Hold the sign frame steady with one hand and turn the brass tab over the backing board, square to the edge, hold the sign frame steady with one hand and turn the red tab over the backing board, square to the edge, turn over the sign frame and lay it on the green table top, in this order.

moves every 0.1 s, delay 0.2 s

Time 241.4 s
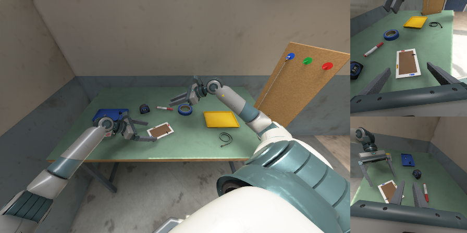C543 R494613399419555521522495597028e610608335 L465646372566564539550500414128e392612266

hold
R500498498 L500497497
hold
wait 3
L503508504e506499506
L507517508
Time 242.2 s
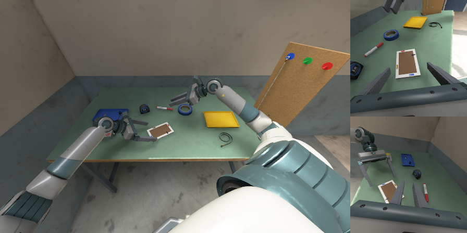C543 R494613399419555521522495597028e610608335 L465646372566564539550500414128e392612266

L510523511
L509524509
L506520506
L503515503
L501508501
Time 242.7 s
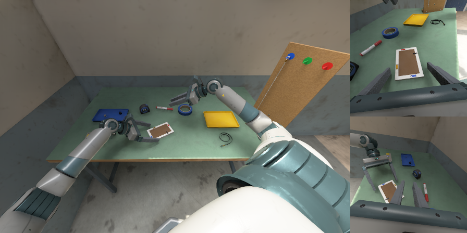C543 R494613399419555521522495597028e610608335 L468653375566564538550500414128e396613268

hold
hold
L500499498500500500460
L500499498500500500460
L500499498500500500467
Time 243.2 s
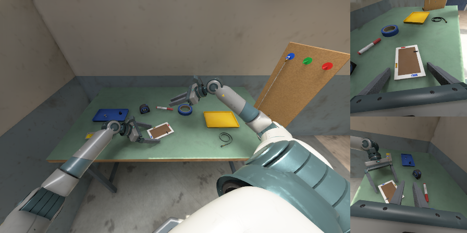C543 R494613399419555521522495597028e610608335 L469657376566564539550500414125e398615269

hold
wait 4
R488512492499493498492 L495499495500507500500
R476525486499486495484 L490499492500514500500
R467536480498480493500 L485499489500519500500
R465538478499477492495 L484499489500521500500
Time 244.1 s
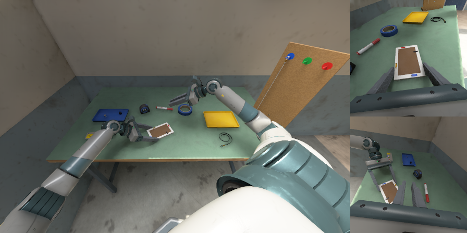C543 R492615398419556518519496598012e609608335 L468657376568564536547500412099e398614269

R467538476499476492500 L484499488500522501500
R470537475499475492495 L485499487500523500500
R473536474499475493500 L485499487500523500500
R475535474499476493500 L486500487500523500500
R478533474500476494500 L487500488500522500500
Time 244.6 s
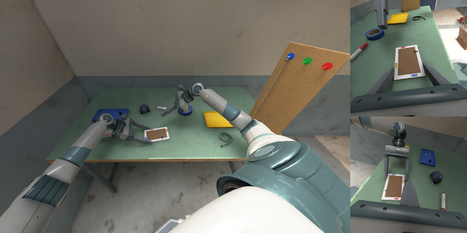C543 R479631389424564490485497599000e595612343 L462657371575564514518500402099e401608276

R482529476500478495500 L488499488500521501500
R489520483500484496500 L491499490500515501500
R494510491500492498500
hold
hold
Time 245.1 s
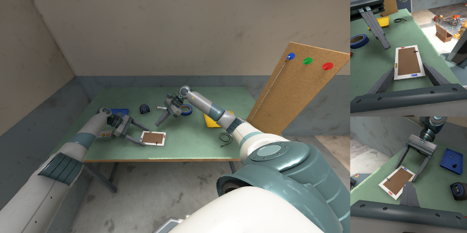C543 R472644380435569468456500590000e580615348 L457657367577564492490500400099e412596288

hold
hold
R493506496500497500500
R486512493500495499500
R481516491501493499500
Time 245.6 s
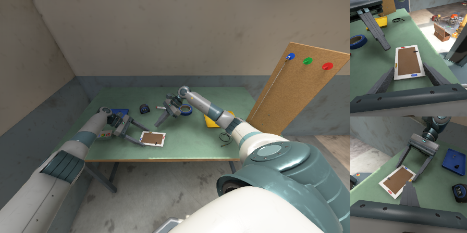C543 R471644380436569468455500590000e579615349 L457657367576564491489500401099e413595289

R481516491501493499500
R486515493501493499500
R491513495500494500500
R494511496
R496507496500498500500
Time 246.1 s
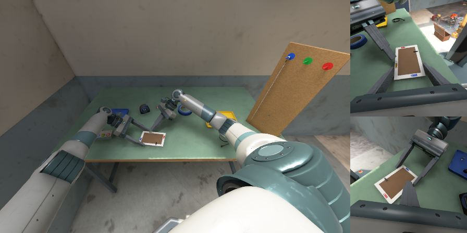C543 R465651378440570462447500585000e571617350 L457657367576564491489500401099e414595290

R495504496
R495502495
R496500493e495505497
R497499491
R496499489
